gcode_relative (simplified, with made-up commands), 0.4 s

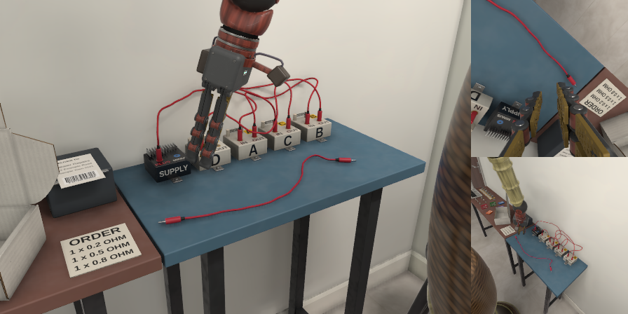R 556 116 872, 18 25 -95, -50 86 13, 23. Camera 29 509 1179, 67 -59 -44, -66 -75 -1

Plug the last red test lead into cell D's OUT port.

G91 G1 X-4.4 Y35.5 Z-17.5 A-8.8 B3.7 C19.3 S22.9
